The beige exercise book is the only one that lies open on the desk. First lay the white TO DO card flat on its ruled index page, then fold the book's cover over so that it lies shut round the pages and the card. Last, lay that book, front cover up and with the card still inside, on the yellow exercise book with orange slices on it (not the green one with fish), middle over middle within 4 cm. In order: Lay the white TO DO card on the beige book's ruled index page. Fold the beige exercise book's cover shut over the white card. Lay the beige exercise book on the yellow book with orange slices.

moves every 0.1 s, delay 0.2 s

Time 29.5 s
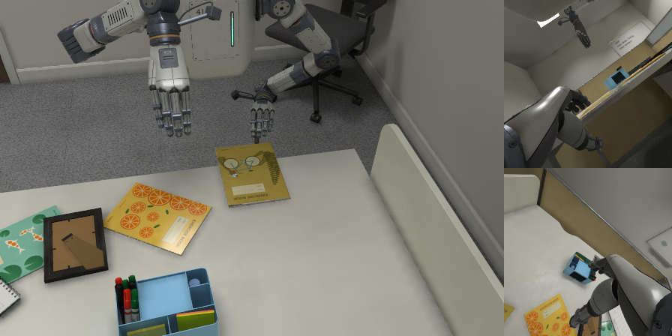C544 R466656452501600500519500402096t515488623i521606624m504606625r487607622l472604602e407641498 L508754551493557418508582556065t515495625i521415625m504415625r488415622l472411609e563703594

L506499480490510503500t500489500i500505500m500505500r500505500l500511500
L506500476492508503500t500490500i500505500m500505500r500505500
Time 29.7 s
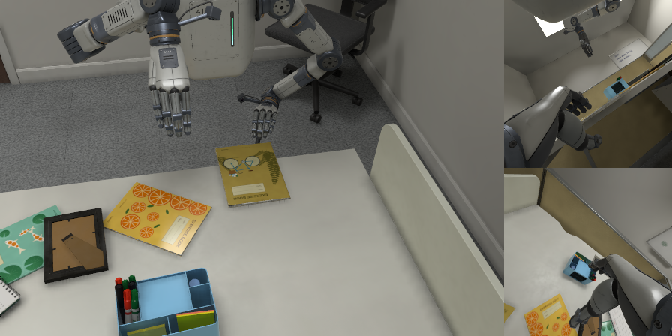C544 R466656452501600500519500402096t515488623i521606624m504606625r487607622l472604602e407641498 L509753548483549414510587548050t515490625i521424626m504425625r488424622l472418609e565703592

L506500476494506502500t500490500i500505500r500505500l500505500
L505501479496504501500t500496500i500506500m500505500r500505500
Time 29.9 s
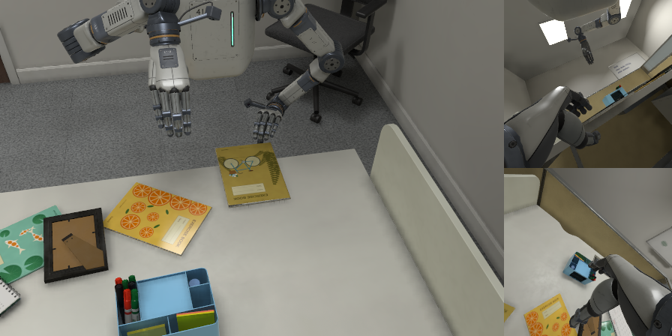C544 R466656452501600500519500402096t515488623i521606624m504606625r487607622l472604602e407641498 L510753544475541413511591540041t515483625i521426626m504427625r488426622l472427609e565703588

L503501485t500495500i500505500m500505500r500504500l500503500
L502500490t500496499i500502500m500501500r500503500
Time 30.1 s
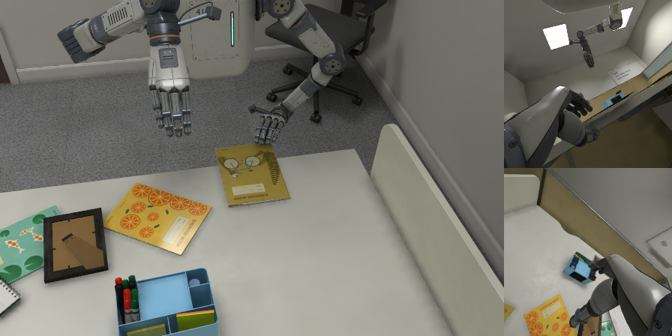C544 R466656452501600500519500402096t515488623i521606624m504606625r487607622l472604602e407641498 L511752539470537412511593535031t515477625i521430626m504431625r488430622l472430609e566703585

L501500495500500500500t501488497i500505498m500502499
L501500498t500497499i500502499m500501500
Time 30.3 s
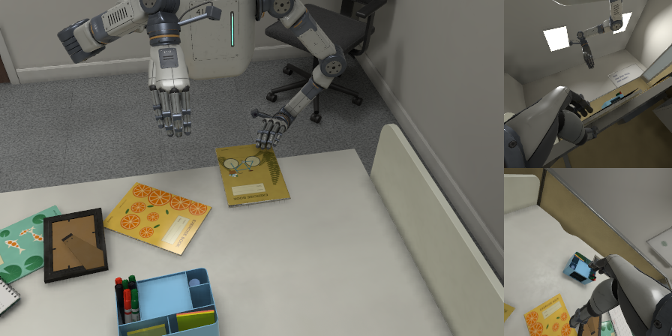C544 R466656452501600500519500402096t515488623i521606624m504606625r487607622l472604602e407641498 L512753535468535412511594533026t515475625i521434626m504434625r488433622l472432609e566703583

Lt500494498i500504499m500503499
Lt500492498i500505499m500503499
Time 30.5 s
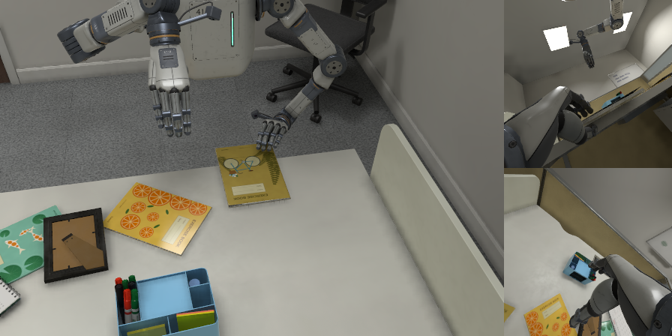C544 R466656452501600500519500402096t515488623i521606624m504606625r487607622l472604602e407641498 L512753534468535412511594533020t516470624i521435625m504434625r488434622l472432609e566703583

Lt500493498
Lt499505502i500496501m500498501r500505500l500505500
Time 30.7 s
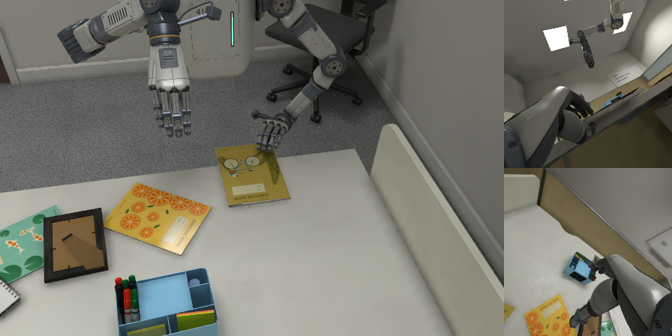C544 R466656452501600500519500402096t515488623i521606624m504606625r487607622l472604602e407641498 L512753534468535412511594533016t516467623i521437624m504436625r488435622l472432609e566703583

Lt499509503i500494502r500501500l501500500
L500499500t499510502r500499500l500499500
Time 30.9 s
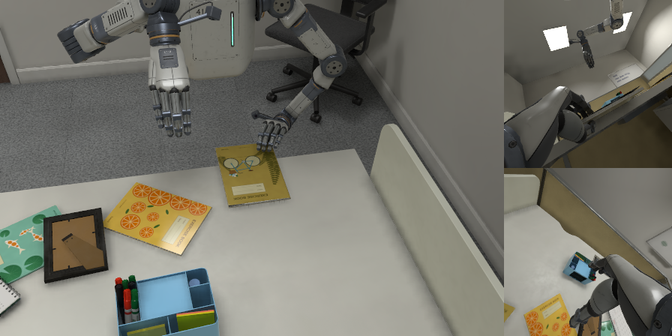C544 R466656452501600500519500402096t515488623i521606624m504606625r487607622l472604602e407641498 L512753534468535412512594533009t516463622i521441624m504437624r488435622l472432609e566703583

L500499500t500504501
Lt501500500l500499500
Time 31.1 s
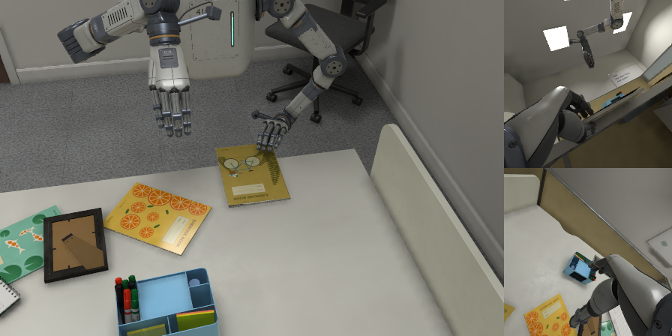C544 R466656452501600500519500402096t515488623i521606624m504606625r487607622l472604602e407641498 L512753534468535412511594533017t515468624i521437625m504436625r488437622l472435609e566703583

Lt500498500
Lt500499500
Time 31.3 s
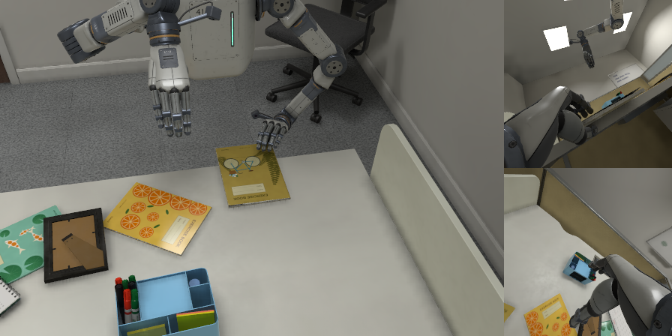C544 R466656452501600500519500402096t515488623i521606624m504606625r487607622l472604602e407641498 L512752534468535412511594533023t515473625i521435626m504435625r488435622l472433609e566703583

Lt500494500i500506500m500504500r500505500l500505500
hold
Lt500494500i500506500m500505500r500505500l500505500
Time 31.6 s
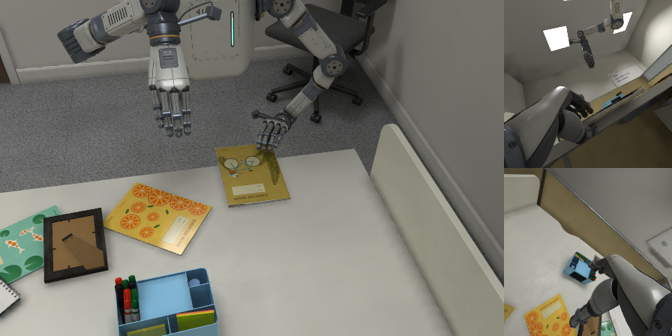C544 R466656452501600500519500402096t515488623i521606624m504606625r487607622l472604602e407641498 L512752534468535412511594533021t515471625i521435626m504435625r488435622l472433609e566703583

Lt500495500i500506500m500505500r500505500l500505500
Lt500500499i500506500m500505500r500505500l500505500
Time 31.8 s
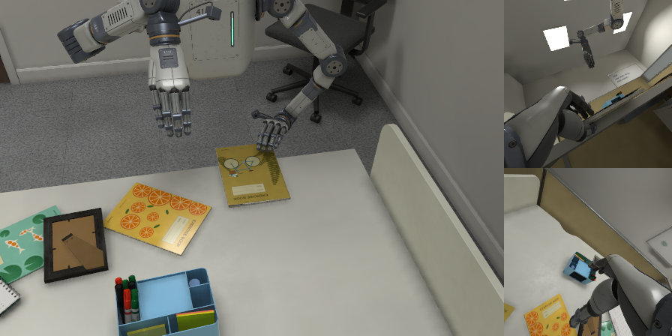C544 R466656452501600500519500402096t515488623i521606624m504606625r487607622l472604602e407641498 L512752534468535412511594533013t515467625i521440626m504438625r488439622l472437609e566703583

Li500504499m500505500r500505500l500505500
Li500501499m500505500r500505500l500505500
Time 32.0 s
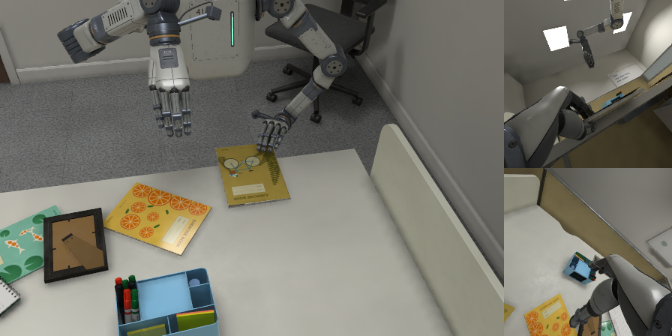C544 R466656452501600500519500402096t515488623i521606624m504606625r487607622l472604602e407641498 L512752534468535412512594533009t515466625i521442626m504441625r487442622l472440609e566703583

Lt500499500i500503499m499500500r500506500l500506500
Lt501486496i499509497m500502498
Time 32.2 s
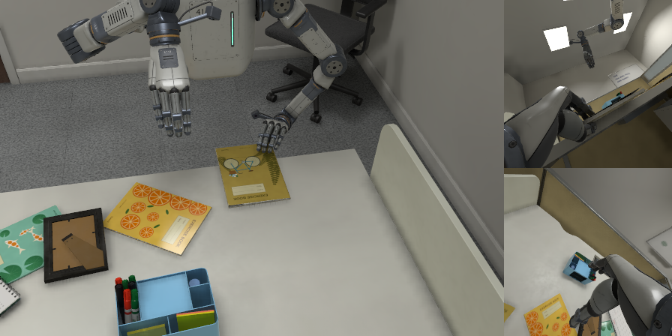C544 R466656452501600500519500402096t515488623i521606624m504606625r487607622l472604602e407641498 L512752534468535412511594533008t515467624i521444626m504444626r487445622l472443609e566703583

Lt503474490i499516494m500505496r501504498
L500500500500500500500t504467485i498519492m501508496r501507497
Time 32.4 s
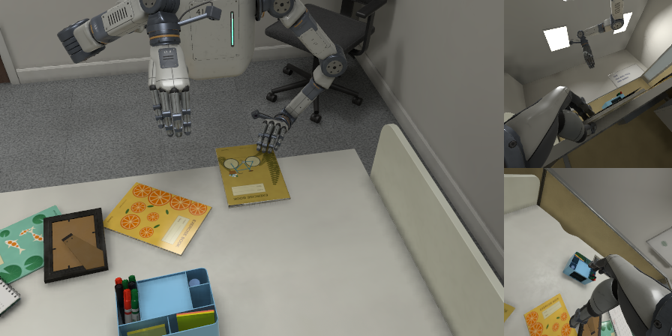C544 R466656452501600500519500402096t515488623i521606624m504606625r487607622l472604602e407641498 L512752534468535412511594533008t515467624i521444626m504444626r487447623l472447609e566703583

L500495500499500501500
L500488499498500501500r501506497
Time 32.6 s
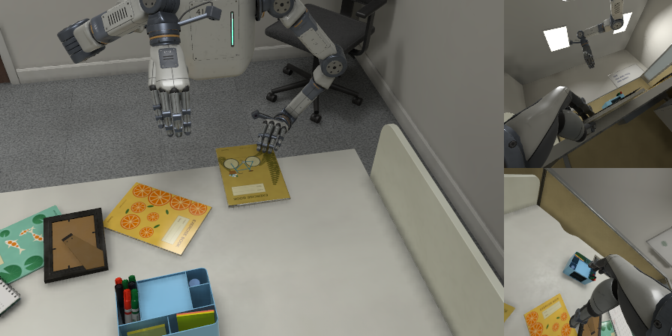C544 R466656452501600500519500402096t515488623i521606624m504606625r487607622l472604602e407641498 L512752534468535412512594533004t515465624i523446626m504445624r487447622l472448609e566703583

L501478497497500501500m500505498r501506497
L501470495495500502500t502468485
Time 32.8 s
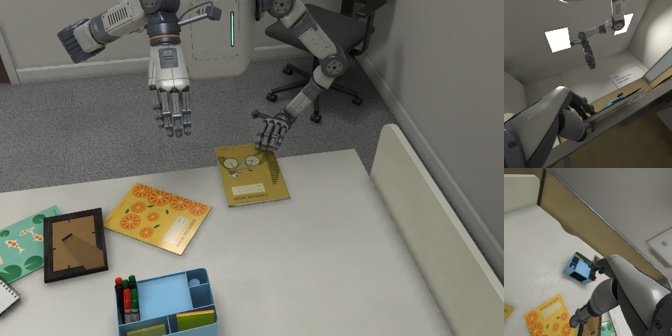C544 R466656452501600500519500402096t515488623i521606624m504606625r487607622l472604602e407641498 L512751534468533411511594531003t517465624i527447625m505447624r487448622l472448609e566703583

L502463492494500502500
L502459489494501502500i492518491
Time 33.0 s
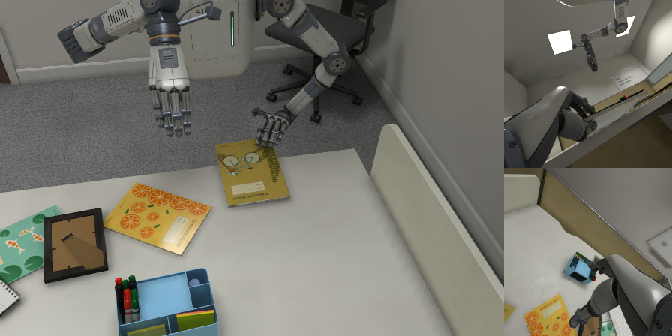C544 R466656452501600500519500402096t515488623i521606624m504606625r487607622l472604602e407641498 L512745533468530410510595529003t517465624i527447625m505447624r487448622l472448609e568701583

L501458486494501502500
L496459483494500502500
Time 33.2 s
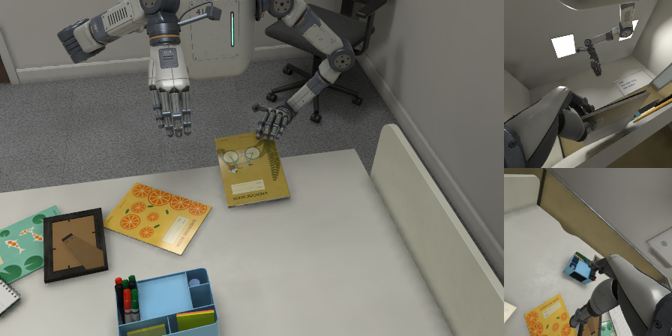C544 R466656452501600500519500402096t515488623i521606624m504606625r487607622l472604602e407641498 L513737531467526409508597525002t517464623i527447626m505446624r487448622l472448609e572698583

L487463481495499502500t502472487i495522490m500506497r502507497
L477470480
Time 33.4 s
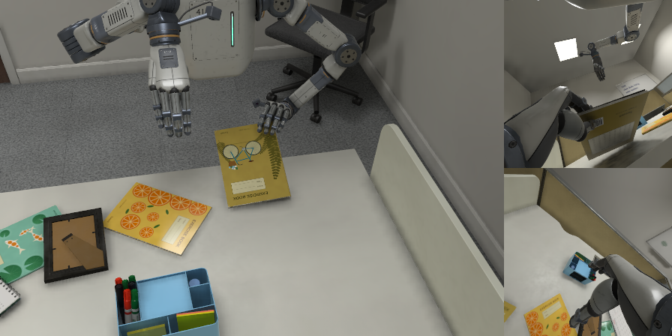C544 R466656452501600500519500402096t515488623i521606624m504606625r487607622l472604602e407641498 L512728528466522408507598521001t517462623i524444626m505446625r487448622l472448609e575694582

L468477478498498501500t501474488i496524489m500507496e491513485
L462484477499498500500
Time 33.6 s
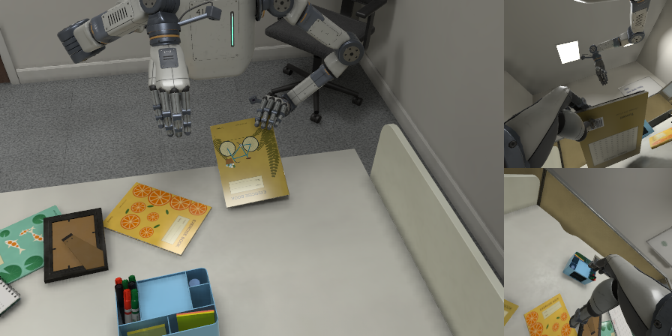C544 R466656452501600500519500402096t515488623i521606624m504606625r487607622l472604602e407641498 L509720523467519408506598518001t517461623i522443627m504446625r488449622l472448609e577692581

L458491475500498500500
L456496474500497500500
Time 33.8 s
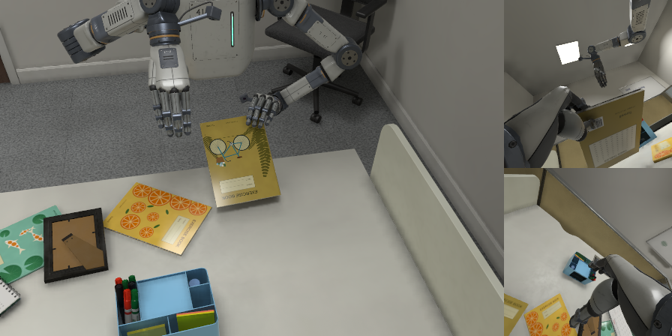C544 R466656452501600500519500402096t515488623i521606624m504606625r487607622l472604602e407642498 L501716518468519407506598518001t517461623i522443627m504446624r488450621l472448609e575694579

L456499474500497500500
L456500474500497500500
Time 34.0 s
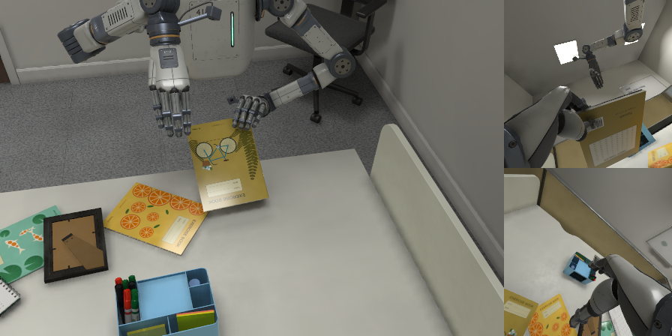C544 R466656452501600500519500402096t515488623i521606624m504606625r487607622l472604602e407642498 L492714513470519407505598519001t517461623i522444627m504446624r488449622l472448609e570700575

L456501474500496500500
L455501474501496500500
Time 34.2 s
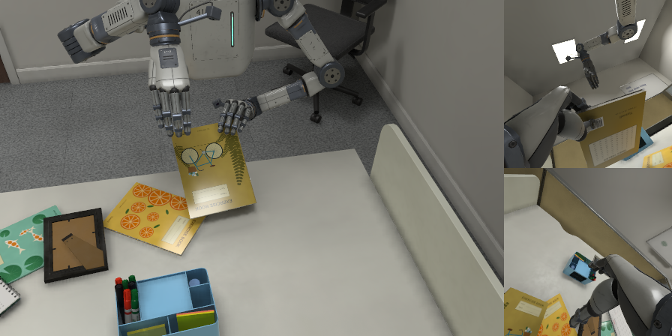C544 R466656452501600500519500402096t515488623i521606624m504606625r487607622l472604602e407642498 L483714507472520406505598519001t517461623i522444627m504446624r488449622l472448609e563706571

R500500500 L455501474501497500500
L455501474501497500500
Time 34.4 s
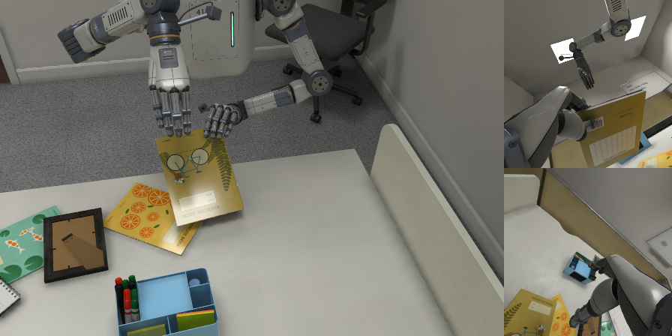C544 R466656452501600500519500402096t515488623i521606624m504606625r487607622l472604602e407642498 L473714501475520405505598519001t517461623i522444627m504446624r488449622l472448609e553711567

L457501475501497500500
L460501477500497500500
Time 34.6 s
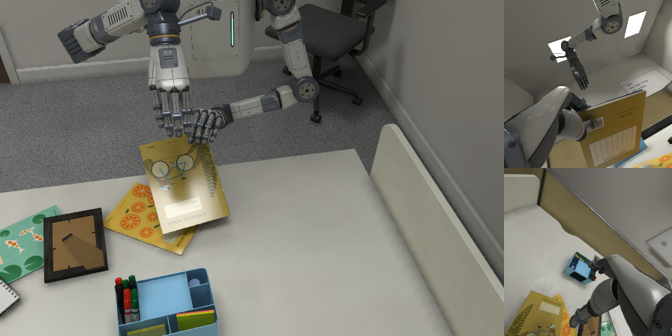C544 R466656452501600500519500402096t515488623i521606624m504606625r487607622l472604602e407642498 L464714496477521405504598520001t517461623i522444627m504446624r488449622l472448609e543715564

L470501483500498500500t500474488i497524488
L481500489500498500500
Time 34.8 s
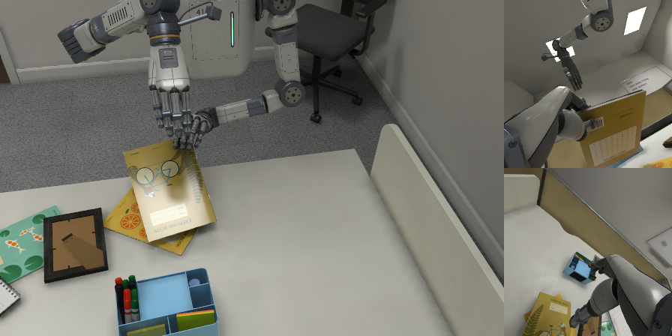C544 R466656452501600500519500402096t515488623i521606624m504606625r487607622l472604602e407641498 L454714490480521405504598521001t517461623i522444627m504446624r488449622l472448609e533717561

L491500494
L497500498
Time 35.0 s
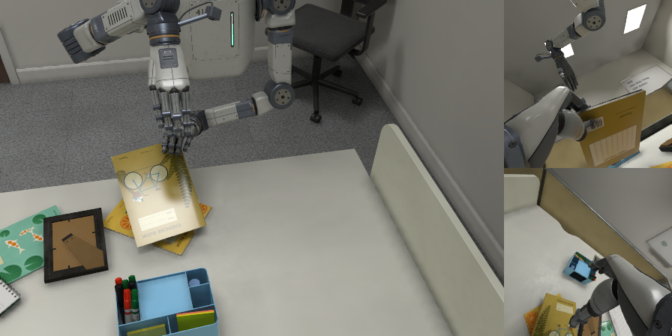C544 R466656452501600500519500402096t515488623i521606624m504606625r487607622l472604602e407641498 L449715487481522404504598521001t517461623i521444626m504446624r488450622l472448609e525717558

hold
hold
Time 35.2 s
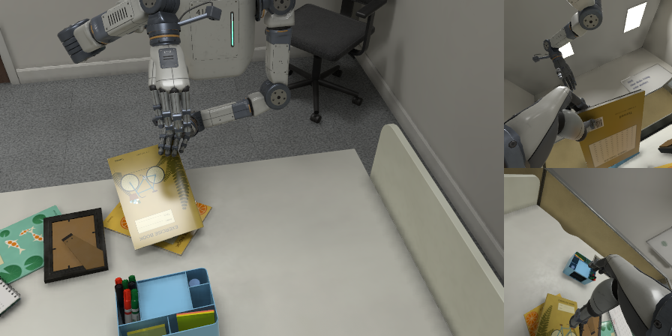C544 R466656452501600500519500402096t515488623i521606624m504606625r487607622l472604602e407641498 L447715486482522404503598522001t516461623i521444626m504446624r488450622l472448609e521717557

L500505501
L500511501501501500500t499475489m501506497
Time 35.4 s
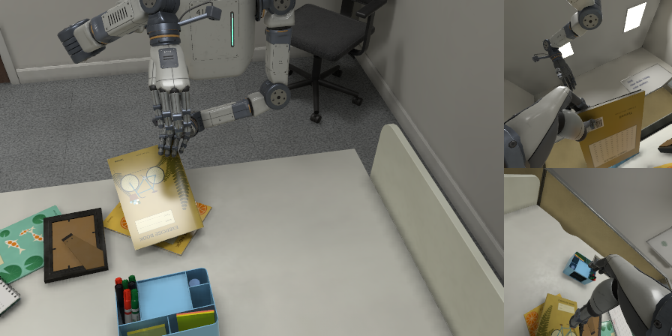C544 R466656452501600500519500402096t515488623i521606624m504606625r487607622l472604602e407642498 L447715486482522404503598522001t516461623i521444626m504446624r488450622l472448609e521717557

L499518503503501499500
L498523504505500499500
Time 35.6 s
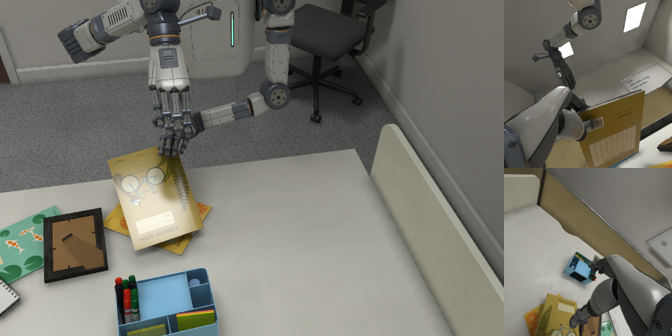C544 R466656452501600500519500402096t515488623i521606624m504606625r487607622l472604602e407642498 L447716486482522404504598522001t516461623i521444626m504446624r488450622l472448609e521717557

L497525506508499499500
L496525508511500498500t499480492i499518492m500504498r500504498
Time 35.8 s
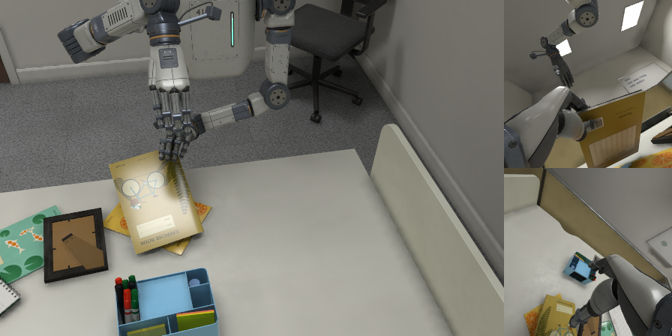C544 R466656452501600500519500402096t515488623i521606624m504606625r487607622l472604602e407642498 L447721487481525405505597525002t516462623i521444626m505446624r488450622l472448609e521717558

L496523508514500497500t500493497i500506498m500501499r500501499e500502509
L496521507517500497500t501500499i500498500m500499500r500499500l500499500
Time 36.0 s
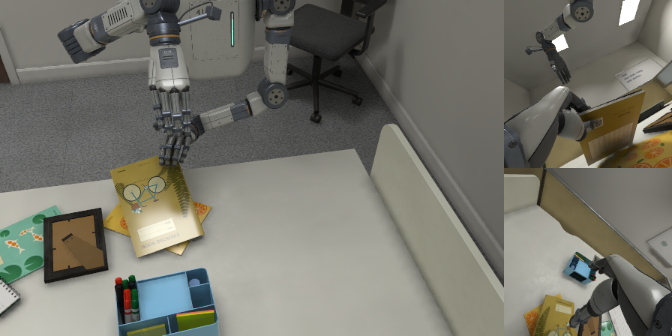C544 R466656452501600500519500402096t515488623i521606624m504606625r487607622l472604602e407642498 L446726488482532407505595531002t515463623i521445626m505447624r488450622l472448609e520718560

L495518504518500497500t501501499i500495500m500496500r500497500l500496500
L496515502517500497500t501502499i500493500m500494500r500496500l499495500
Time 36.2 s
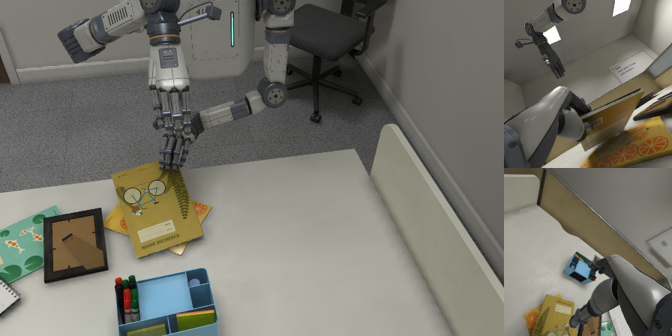C544 R466656452501600500519500402096t515488623i521606624m504606625r487607622l472604602e407641498 L445732490483542411507591542004t515465624i521445626m505447624r488449621l472448609e520718562

L497508500511500498500t500504500i500491500m500492501r499485501l500491500e500500499
Lt499505501i500495500r500489500l500492500e503498489
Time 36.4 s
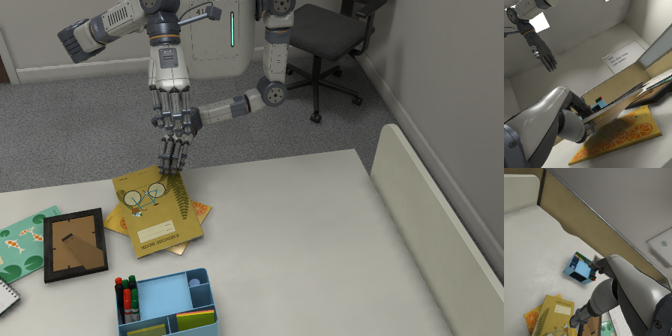C544 R466656452501600500519500402096t515488623i521606624m504606625r487607622l472604602e407641498 L444736491484554418509584553008t516467623i521442626m505444624r488447621l472446609e519719564

L500500500501500499500t499508501i500494500m500493501r500490500l501490500e504496486
L499505500507500498500t499508501i500496500m500494501r500494500l500491500e502498492
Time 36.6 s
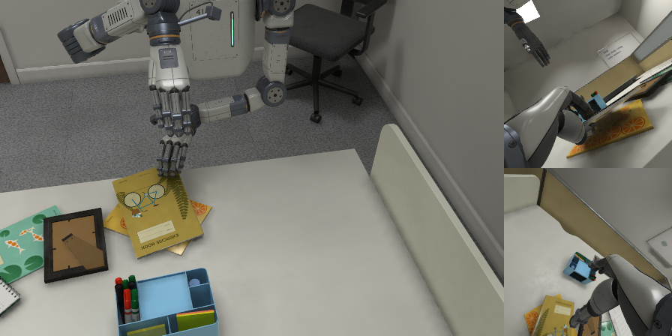C544 R466656452501600500519500402096t515488623i521606624m504606625r487607622l472604602e407642498 L444738491485560421510580559017t516470623i521437626m505439625r487439622l472441609e519719564

L497510500515500497500t500507500i500496500m499495500l501492500e498500499
L495511500518500497500t500506500i500497500m499496500r500496500l500494500e495500500
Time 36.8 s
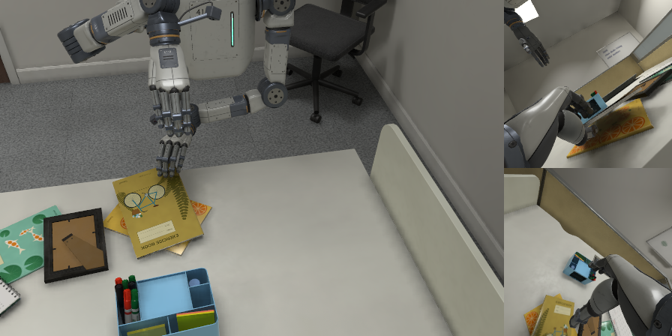C544 R466656452501600500519500402096t515488623i521606624m504606625r487607622l472604602e407641498 L444738491485561422511579560025t515475624i521434626m505435625r488434622l472435609e520718561

L495510501519501497500t500506500i500496500m500496500r500496500l500495500e496497492
L496508502517500497500l500497500e497495485
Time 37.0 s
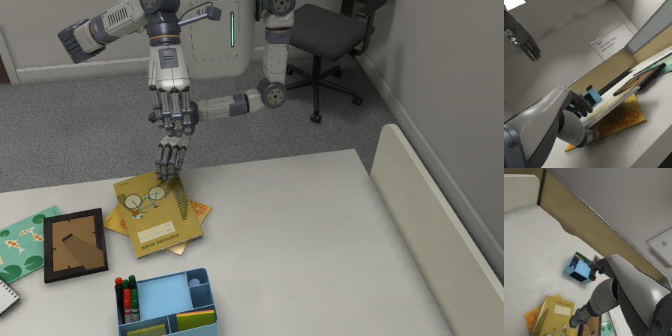C544 R466656452501600500519500402096t515488623i521606624m504606625r487607622l472604602e407642498 L443741492487571431513571570033t515480624i521432626m504432625r487431622l472430609e519718561

L495506505515500497500t500503500i500497500m500496500r500497500l500497500e496495485
L494503510511500498500t500499500e496497493
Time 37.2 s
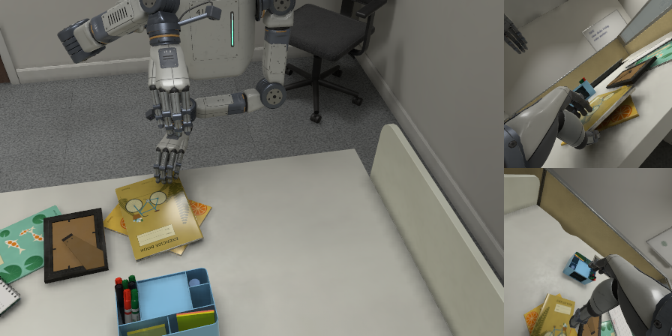C544 R466656452501600500519500402096t515488623i521606624m504606625r487607622l472604602e407641498 L442743492488580441515560578039t515484625i521429626m504430625r487429622l472427609e518718559

L495499514506501499500t500499500i500495500m500495500r500495500l500495500e498498496
L500492513501503500500m500496500e507499498
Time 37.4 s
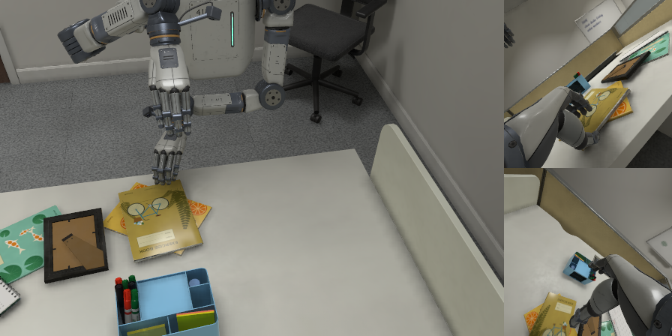C544 R466656452501600500519500402096t515488623i521606624m504606625r487607622l472604602e407642498 L441745494490586449516552584042t515485625i521428626m504428625r487427622l472425609e517716556

L508484509496504501500t500501500i500495500m500495500r500495500l500495500e517500499
L517477506491506502500t500509500i500489500m500489500r500489500l501491500e530500499
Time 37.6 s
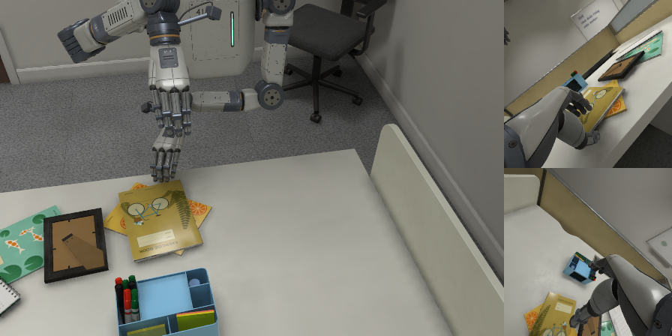C544 R466656452501600500519500402096t515488623i521606624m504606625r487607622l472604602e407641498 L440744497490587452517549585044t515484625i521425626m504425625r487424622l472423609e517716555

L524472504488509503500t500503500i500496500m500496500r500496500l500496500e541497497
L529471502487511504500t500513500i500487500m500488500r500488499l501492499
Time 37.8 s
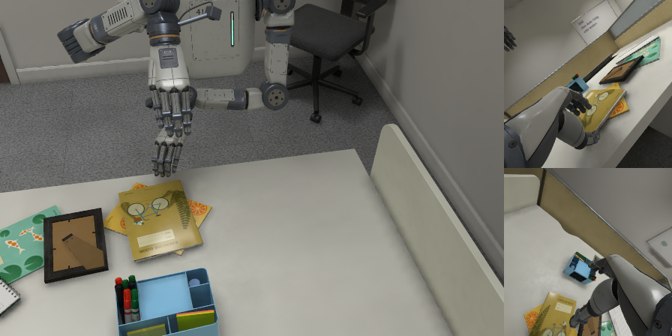C544 R466656452501600500519500402096t515488623i521606624m504606625r487607622l472604602e407641498 L443739499487585449519553583048t515485625i521422626m504422626r487421622l472419609e520716555

L530471501488511505500t500507500i500495500m500497500r500497500l500496500
L524477502491509504500t500515500i500486500m500486500r500486500l500487496
